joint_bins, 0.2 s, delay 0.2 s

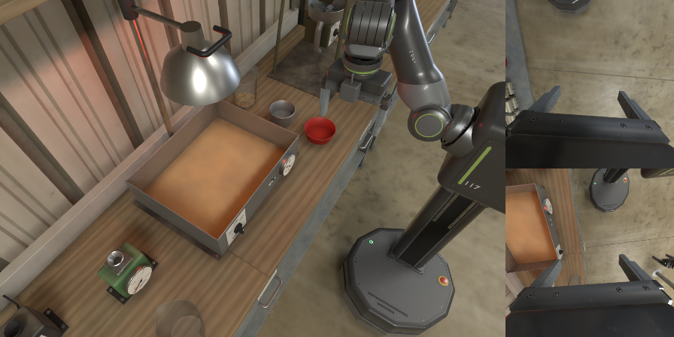R joints 21 142 105 148 -94 16, 323 -382 1425, 6 7 -100, 2 100 7, 110. L joints 46 10 64 12 -110 7, 640 234 955, 0 0 -100, 0 100 0, 110. Torso joints 805. Camera 853 -257 1953, -47 -35 -81, -56 83 -3

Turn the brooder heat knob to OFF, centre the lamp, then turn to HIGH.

124 110 129 120 147 136 255 128 128 128 128 128 128 255 128
